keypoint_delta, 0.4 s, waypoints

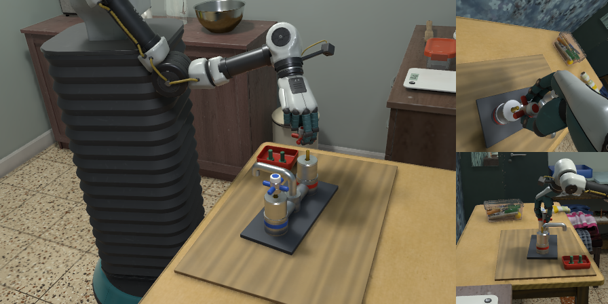R 142 511 942, -1 100 0, 20 1 -98, 25, tips 15 26 125, 23 66 125, 7 66 125, -10 42 56, -22 42 51. Base. Camera 682, -3 50 87, 100 7 0

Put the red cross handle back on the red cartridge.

R504501497503501486497500515t501510498i499495499m499496498r500499501l500500500 B500500500
